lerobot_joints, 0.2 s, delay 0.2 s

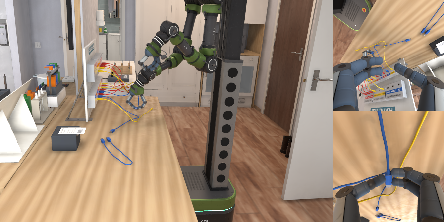R joints -43 10 69 -30 -49 -109, 466 112 842, 0 23 -97, -99 15 3, 10, tips 0 -14 128, 12 13 130, -12 13 130. L joints 34 -6 136 11 -87 -162, 422 366 1134, 22 -26 -94, 76 65 0, 22, tips 0 20 130, 12 -19 131, -12 -19 131. Torso joints 788. Base. Camera 507 1911 1429, -12 -94 -31, -99 11 5
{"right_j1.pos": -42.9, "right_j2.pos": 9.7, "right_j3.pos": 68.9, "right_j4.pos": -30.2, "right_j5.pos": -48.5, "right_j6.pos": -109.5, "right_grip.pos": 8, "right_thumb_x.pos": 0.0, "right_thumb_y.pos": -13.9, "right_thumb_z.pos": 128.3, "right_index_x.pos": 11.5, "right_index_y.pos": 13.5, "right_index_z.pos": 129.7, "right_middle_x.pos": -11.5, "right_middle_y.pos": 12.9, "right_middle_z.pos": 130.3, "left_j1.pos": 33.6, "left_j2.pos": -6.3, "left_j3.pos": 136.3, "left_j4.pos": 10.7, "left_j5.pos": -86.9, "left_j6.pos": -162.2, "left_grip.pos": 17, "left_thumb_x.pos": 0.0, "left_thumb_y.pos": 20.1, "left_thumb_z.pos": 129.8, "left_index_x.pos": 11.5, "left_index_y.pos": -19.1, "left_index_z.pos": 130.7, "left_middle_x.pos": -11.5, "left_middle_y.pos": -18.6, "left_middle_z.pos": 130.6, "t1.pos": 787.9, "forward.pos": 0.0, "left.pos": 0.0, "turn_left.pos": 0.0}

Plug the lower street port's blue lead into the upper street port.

{"right_j1.pos": -42.9, "right_j2.pos": 8.4, "right_j3.pos": 80.5, "right_j4.pos": -29.9, "right_j5.pos": -61.9, "right_j6.pos": -107.3, "right_grip.pos": 0, "right_thumb_x.pos": 0.0, "right_thumb_y.pos": -3.9, "right_thumb_z.pos": 122.3, "right_index_x.pos": 11.5, "right_index_y.pos": 5.5, "right_index_z.pos": 125.7, "right_middle_x.pos": -11.5, "right_middle_y.pos": 3.9, "right_middle_z.pos": 126.3, "left_j1.pos": 33.6, "left_j2.pos": -6.4, "left_j3.pos": 136.4, "left_j4.pos": 10.8, "left_j5.pos": -86.9, "left_j6.pos": -162.2, "left_grip.pos": 17, "left_thumb_x.pos": 0.0, "left_thumb_y.pos": 20.1, "left_thumb_z.pos": 130.0, "left_index_x.pos": 11.5, "left_index_y.pos": -19.2, "left_index_z.pos": 130.2, "left_middle_x.pos": -11.5, "left_middle_y.pos": -18.8, "left_middle_z.pos": 131.2, "t1.pos": 787.9, "forward.pos": 0.0, "left.pos": 0.1, "turn_left.pos": 0.0}
